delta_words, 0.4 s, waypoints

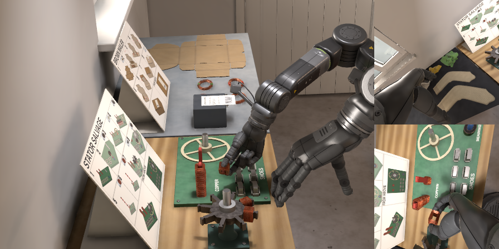R 58 830 1374, -63 47 -61, 6 82 56, 29, tips 16 24 124, 24 68 125, 6 68 125, -10 43 56, -22 41 51. L 183 579 865, 1 100 0, 100 -1 2, 96, tips 15 12 123, 21 -106 124, 4 -106 125, -13 -107 122, -28 -104 102. Base. Camera 939, -2 45 89, 100 5 0

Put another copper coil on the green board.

R left 28 up 27 away 52 tipaway 33 ccw 4 tipright 5 close 15t502520495i499491497m500490496r500500500l500500500 L right 0 tipaway 0 B500500500
